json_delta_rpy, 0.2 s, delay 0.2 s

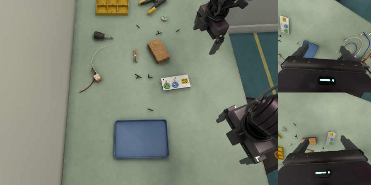R 381 -343 1014, 0 0 -100, 0 100 0, 110. L 512 13 1074, 0 0 -100, 0 100 0, 110. Base. Camera 791 27 1674, -15 -37 -92, -92 38 0

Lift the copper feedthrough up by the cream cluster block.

{"right": {"position": {"x": 0.6, "y": 0.8, "z": -0.4}}, "left": {"position": {"x": 0.7, "y": 0.1, "z": -0.4}}, "base": {"forward": 11.7, "left": -23.0, "turn_left": 4.0}}
